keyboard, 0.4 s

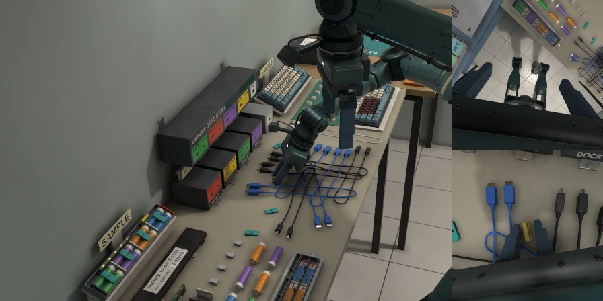R 78 899 1303, -51 86 0, 0 1 100, 22. L 149 450 801, 0 100 0, -6 0 100, 110. Base. Camera 915, -4 52 85, 100 7 0

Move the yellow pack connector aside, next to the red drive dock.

R> x8
